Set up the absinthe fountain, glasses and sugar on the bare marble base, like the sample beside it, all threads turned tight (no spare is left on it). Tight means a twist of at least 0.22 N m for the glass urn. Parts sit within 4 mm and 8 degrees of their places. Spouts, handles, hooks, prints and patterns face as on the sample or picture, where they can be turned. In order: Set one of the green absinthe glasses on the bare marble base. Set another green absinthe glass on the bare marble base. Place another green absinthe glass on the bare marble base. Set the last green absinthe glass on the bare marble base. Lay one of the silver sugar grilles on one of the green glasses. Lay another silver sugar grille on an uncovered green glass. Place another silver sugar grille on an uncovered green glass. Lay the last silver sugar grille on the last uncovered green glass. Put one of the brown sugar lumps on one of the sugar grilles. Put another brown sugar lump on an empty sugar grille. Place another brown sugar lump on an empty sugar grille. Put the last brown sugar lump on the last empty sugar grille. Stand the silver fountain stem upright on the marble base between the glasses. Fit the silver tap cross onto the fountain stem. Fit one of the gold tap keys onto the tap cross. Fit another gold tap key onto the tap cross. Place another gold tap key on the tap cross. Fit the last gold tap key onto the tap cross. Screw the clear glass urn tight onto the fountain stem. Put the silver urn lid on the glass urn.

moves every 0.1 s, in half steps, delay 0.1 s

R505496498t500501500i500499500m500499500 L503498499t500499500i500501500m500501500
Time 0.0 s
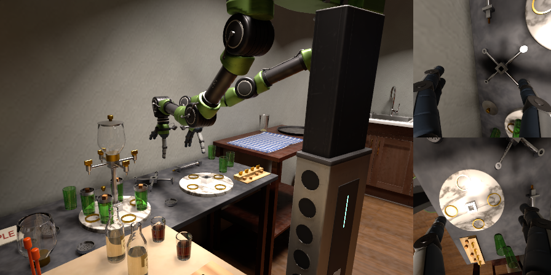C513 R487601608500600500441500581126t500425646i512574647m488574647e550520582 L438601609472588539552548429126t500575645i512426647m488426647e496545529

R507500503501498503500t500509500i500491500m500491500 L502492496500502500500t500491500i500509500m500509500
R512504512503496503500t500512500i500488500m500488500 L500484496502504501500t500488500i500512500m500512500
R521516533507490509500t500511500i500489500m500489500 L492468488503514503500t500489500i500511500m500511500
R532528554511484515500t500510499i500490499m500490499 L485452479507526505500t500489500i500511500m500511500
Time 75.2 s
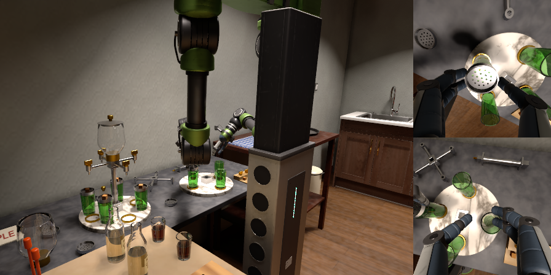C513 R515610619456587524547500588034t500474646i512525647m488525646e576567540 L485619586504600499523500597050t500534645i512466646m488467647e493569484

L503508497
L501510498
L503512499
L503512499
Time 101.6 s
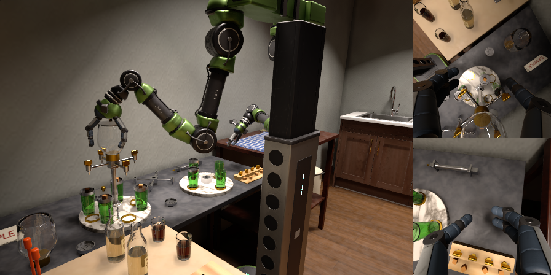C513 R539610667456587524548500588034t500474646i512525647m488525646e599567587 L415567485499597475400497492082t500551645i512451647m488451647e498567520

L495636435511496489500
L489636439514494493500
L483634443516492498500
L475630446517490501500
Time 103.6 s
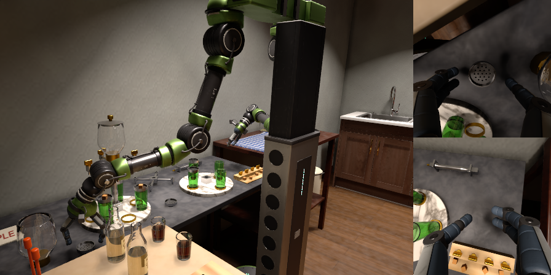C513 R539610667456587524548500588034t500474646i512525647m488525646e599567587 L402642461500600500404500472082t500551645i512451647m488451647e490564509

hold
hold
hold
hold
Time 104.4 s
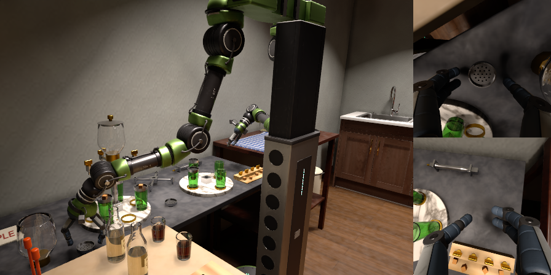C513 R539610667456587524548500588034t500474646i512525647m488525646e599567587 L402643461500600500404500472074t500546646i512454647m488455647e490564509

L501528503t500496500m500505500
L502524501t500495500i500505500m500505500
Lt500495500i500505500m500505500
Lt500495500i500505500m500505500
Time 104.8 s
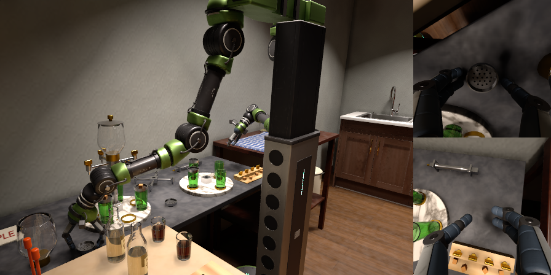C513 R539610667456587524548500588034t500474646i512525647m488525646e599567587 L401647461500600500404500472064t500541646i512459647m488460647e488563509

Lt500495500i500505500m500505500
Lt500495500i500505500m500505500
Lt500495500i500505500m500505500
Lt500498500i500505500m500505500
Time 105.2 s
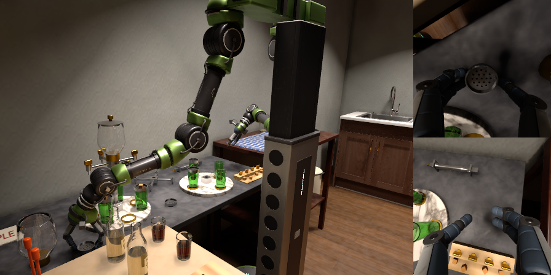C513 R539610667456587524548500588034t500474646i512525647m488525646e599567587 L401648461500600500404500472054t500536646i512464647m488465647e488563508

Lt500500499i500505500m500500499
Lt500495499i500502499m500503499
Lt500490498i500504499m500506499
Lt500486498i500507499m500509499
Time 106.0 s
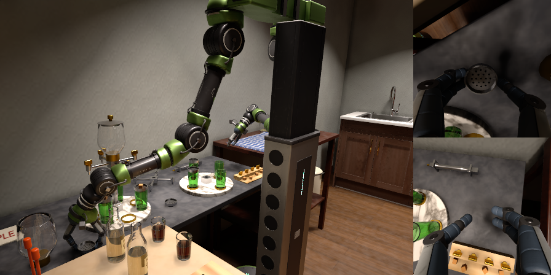C513 R539610667456587524548500588034t500474646i512525647m488525646e599567587 L401648461500600500404500472050t500533645i512466647m488466647e488563508

L502494501
L502488501
L502472501
L503452499
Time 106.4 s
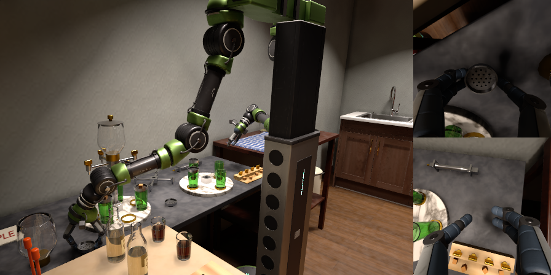C513 R539610667456587524548500588034t500474646i512525647m488525646e599567587 L401647461500600500404500472050t500533645i512466647m488466647e488563509

L503428499
L504406500502500501500
L507392503504500502500
L515384506507502505500
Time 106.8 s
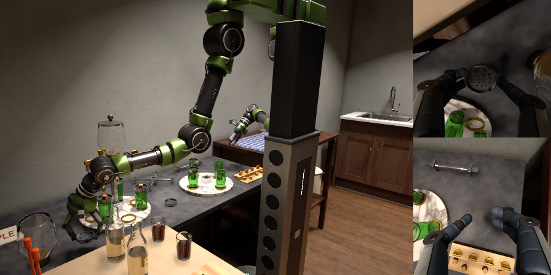C513 R539610667456587524548500588034t500474646i512525647m488525646e599567587 L401636461500600500404500472050t500533645i512466647m488466647e491564510

L517380511508504508500
L516374520511508509500
L507370529511514509500
L495366537510522508500
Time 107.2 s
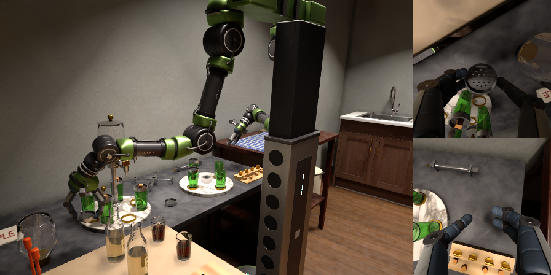C513 R539610667456587524548500588034t500474646i512525647m488525646e599567587 L403617463496600504403497475050t500533645i512466647m488466647e495566512

L481368546506528507500
L466370555502532505500
L454376563498534504500
L445380570495536502500
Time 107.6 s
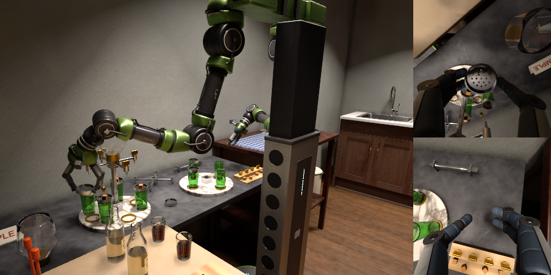C513 R539610667456587524548500588034t500474646i512525647m488525646e599567587 L400596471493599508401494489050t500533645i512466647m488466647e493565511

L443384576493538501500
L442388582490540502500
L444392587488540502500
L446396593488540502500
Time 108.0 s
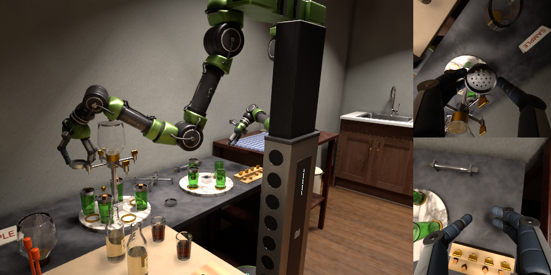C513 R539610667456587524548500588034t500474646i512525647m488525646e599567587 L391580481493600506401493508050t500533645i512466647m488466647e484562510

L450400599486542503500
L456402605486542503500
L462406612483542504500
L471410618483544504500
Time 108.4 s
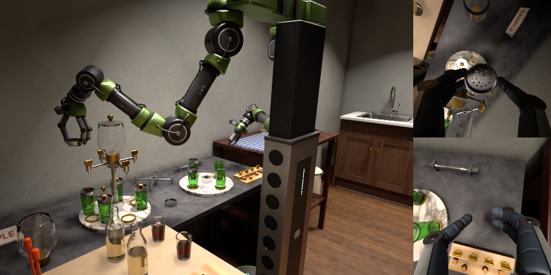C513 R539610667456587524548500588034t500474646i512525647m488525646e599567587 L382563498493600498406494533050t500533645i512466647m488466647e473557512

L480418622481546505500
L490426628480548507500
L504438632479550509500
L518452635476554510500
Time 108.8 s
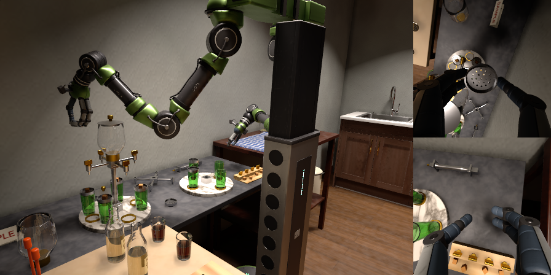C513 R539610667456587524548500588034t500474646i512525647m488525646e599567587 L378550518488599490418496557050t500533645i512466647m488466647e464553519

L537470635476556512500
L555490629475558513500
L574512619477560514500
L588532606478560512500
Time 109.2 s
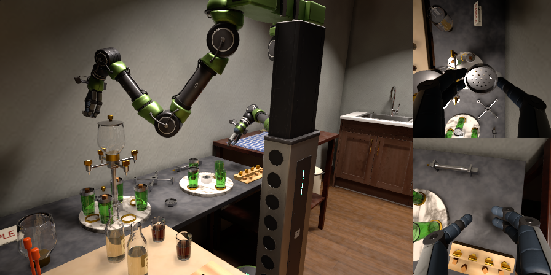C513 R539610667456587524548500588034t500474646i512525647m488525646e599567587 L383546539477596481439501579050t500533645i512466647m488466647e465554529

L601548592480558511500
L610558578483556510500
L616566565484554508500
L621568557486552507500
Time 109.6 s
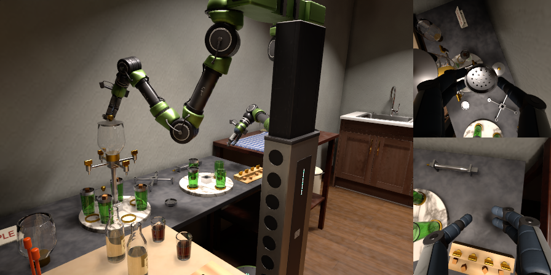C513 R539610667456587524548500588034t500474646i512525647m488525646e599567587 L396552552466592480464507593050t500533645i512466647m488466647e480562534

L624568551488550504500
L627566548490550502500
L628564547492550499500
L629564545493552497500
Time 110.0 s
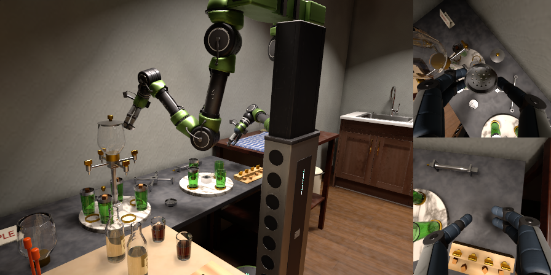C513 R539610667456587524548500588034t500474646i512525647m488525646e599567587 L415563562457589484491514599050t500533645i512466647m488466647e501568531

L629562545493552495500
L628560547494552493500
L627558548494554489500
L627558548495554487500
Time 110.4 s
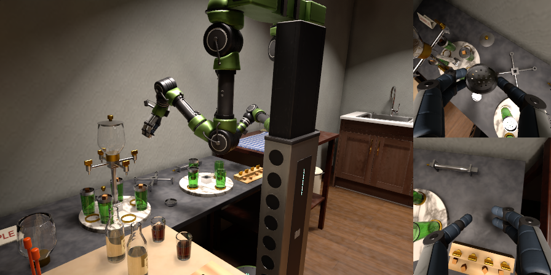C513 R539610667456587524548500588034t500474646i512525647m488525646e599567587 L438574570456589493523518596050t500533645i512466647m488466647e520569524

L625558548494556484500
L626558546494556484500
L626558546494558484500
L627558544494558482500
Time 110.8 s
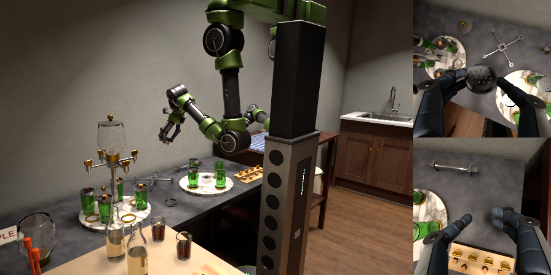C513 R539610667456587524548500588034t500474646i512525647m488525646e599567588 L458584579462592503552519583050t500533645i512466647m488466647e529568515

L625558539492558482500
L622556535491556479500
L618554529491554481500
L613550525491552481500
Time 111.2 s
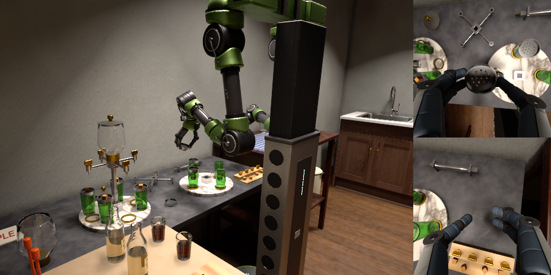C513 R539610667456587524548500588034t500474646i512525647m488525646e599567587 L478593585473596509577516562050t500533645i512466647m488466647e532566508

L609548519491550481500
L607546514488550482500
L605546509488550482500
L604544504488550482500
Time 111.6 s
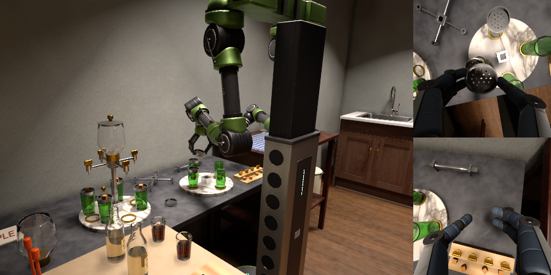C513 R539610667456587524548500588034t500474646i512525647m488525646e599567587 L496601589484598509592511537050t500533645i512466647m488466647e529566504

L603544497488550482500
L602546495487548484500
L593546491486544486500
L577548491489536489500
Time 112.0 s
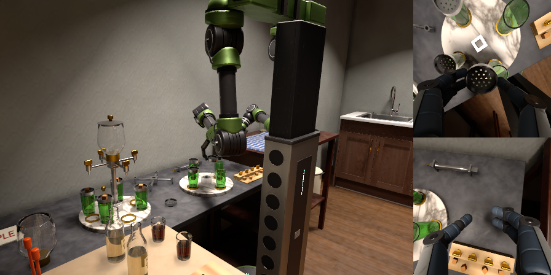C513 R539610667456587524548500588034t500474646i512525647m488525646e599567587 L512608588495600504599505510050t500533645i512466647m488466647e524566503

L555542493493526491500
L535536495496516494500
L519524497
L508514497499504497500
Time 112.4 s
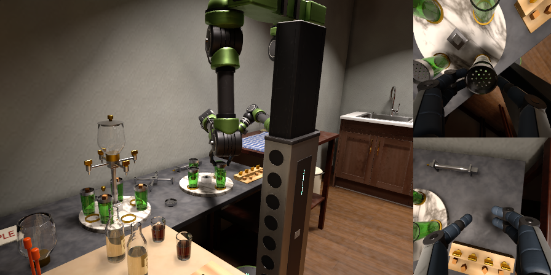C513 R539610667456587524548500588034t500474646i512525647m488525646e599567587 L521614587499600501600501496050t500533645i512466647m488466647e521567504

hold
hold
hold
hold
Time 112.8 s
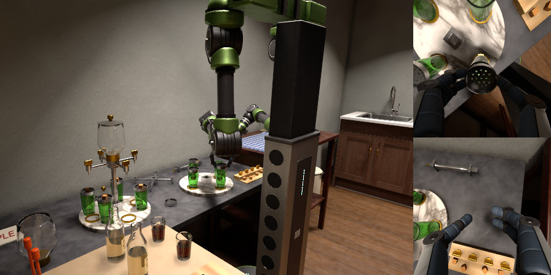C513 R539610667456587524548500588034t500474646i512525647m488525646e599567587 L522616587500600500600500494050t500533645i512466647m488466647e520567504

hold
hold
L499500497
hold
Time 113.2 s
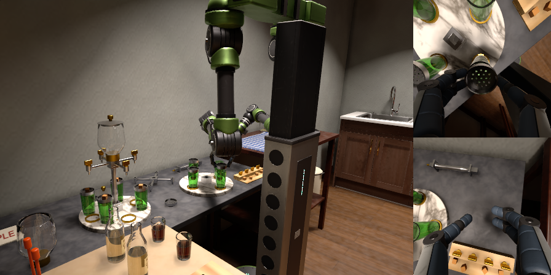C513 R539610667456587524548500588034t500474646i512525647m488525646e599567587 L522616587501600500600499494050t500533645i512466647m488466647e520567504

hold
hold
hold
L500504500497500501500
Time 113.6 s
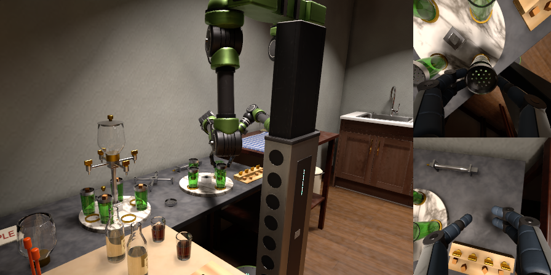C513 R539610667456587524548500588034t500474646i512525647m488525646e599567587 L522616587501600500600499494050t500533645i512466647m488466647e521567504

L500510500495500502500i500509499m500510498
L500512500493500501500
L500514500
L501514498497500501500
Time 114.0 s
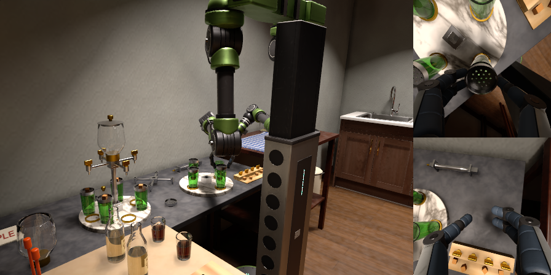C513 R539610667456587524548500588034t500474646i512525647m488525646e599567587 L521618587500600497600500494050t500533645i512466647m488466647e520567505

L501514498
L501514498
L501512498
L501512498
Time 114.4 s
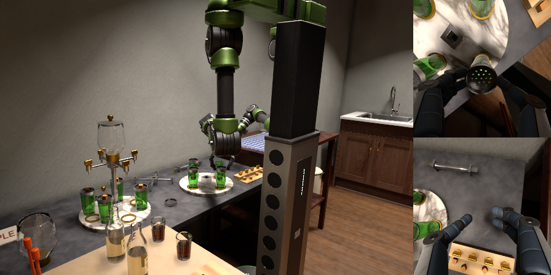C513 R539610667456587524548500588034t500474646i512525647m488525646e599567587 L521620587499600497600500494050t500533645i512466647m488466647e520567505

L499512497
hold
hold
L501500498
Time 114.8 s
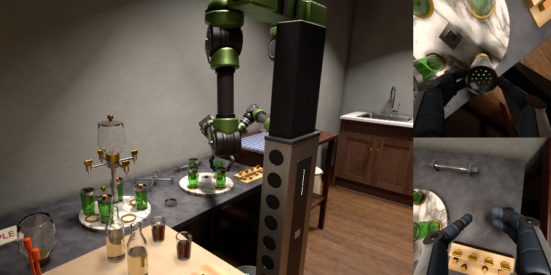C513 R539610667456587524548500588034t500474646i512525647m488525646e599567587 L521622587499600497600500494050t500533645i512466647m488466647e520567505

hold
hold
hold
hold
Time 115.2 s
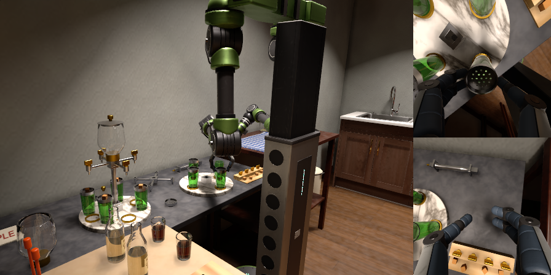C513 R539610667456587524548500588034t500474646i512525647m488525646e599567587 L521622587499600497600501494050t500533645i512466647m488466647e520567505

hold
L500498500t500491498i500507498m500509498
L500496500t500496499i500503499m500504499
L500492500t500501500i500499500m500499500
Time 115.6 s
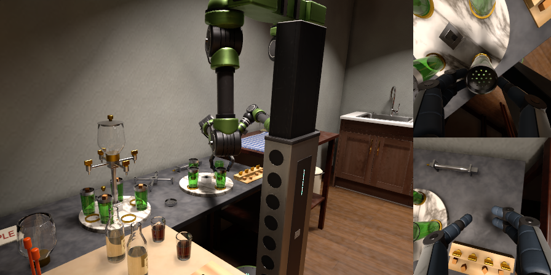C513 R539610667456587524548500588034t500474646i512525647m488525646e599567587 L521622587499600497600500494050t500534645i512466646m488466647e520567505

L501484498t500502500i500498500m500498500
L499470497t500503500i500497500m500497500
L493456497502496501500t500504500i500496500m500496500
L475448492502490501500t500510500i500490500m500490500
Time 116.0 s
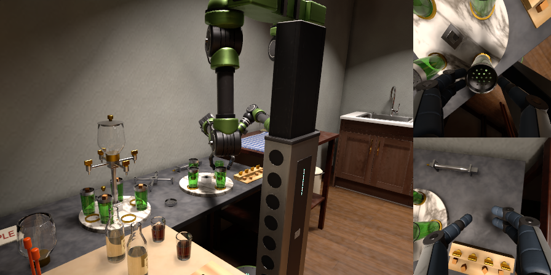C513 R539610667456587524548500588034t500474646i512525647m488525646e599567587 L521619587499600497600500494056t500537645i512464646m488464647e520567505

L453446487503480503500t500513500i500487500m500487500
L424456479504466502500
L400468474506452500500
L381482468506440496500m500498500
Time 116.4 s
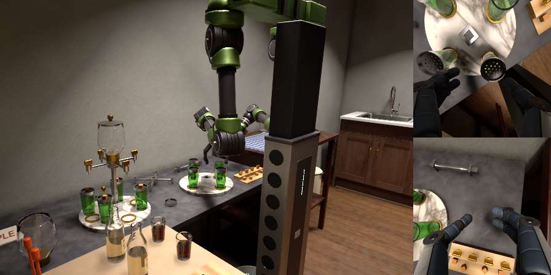C513 R539610667456587524548500588034t500474646i512525647m488525646e599567587 L513611585499600499600501507080t500549645i512452647m488452647e523567504

L373492462509434493500
L369500456510430491500
L370506448512432492500
L375514437512438496500
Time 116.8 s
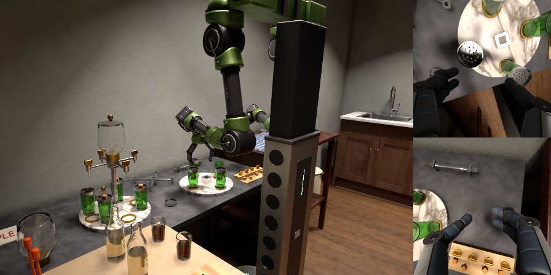C513 R539610667456587524548500588034t500474646i512525647m488525646e599567587 L493609580504600504591495541082t500550645i512451646m488451647e532566506

L383522428512446503500
L399536419505460509500
L418554416500472511500
L440572415492484510500
